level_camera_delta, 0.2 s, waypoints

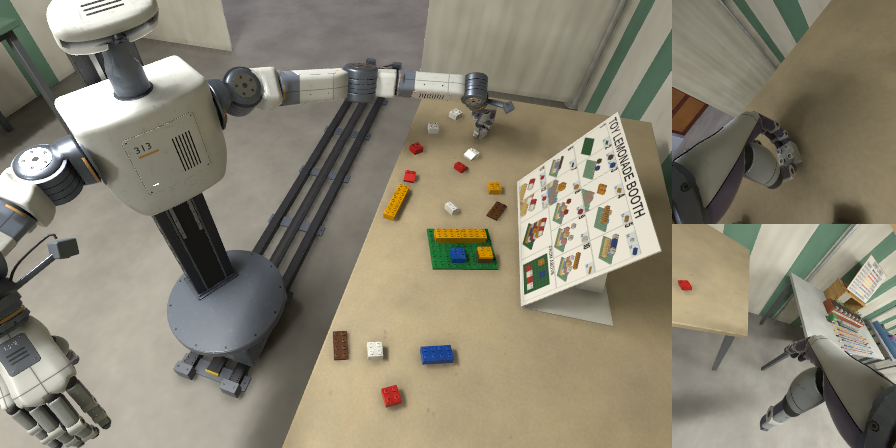R -370 565 188, 0 100 0, 64 0 -77, 96, tips 15 -12 123, 21 106 124, 4 106 125, -13 107 122, -28 104 102. L 445 816 1084, 0 100 1, -66 0 -75, 26, tips 15 -26 124, 23 -67 126, 7 -67 125, -10 -40 64, -21 -39 58. Base. Camera 838, -3 76 65, 100 3 0

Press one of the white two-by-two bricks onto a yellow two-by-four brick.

R500500500500500500500 L498483488500500500485t503471489i498516495m499514494r500500497l501500498 B500500500
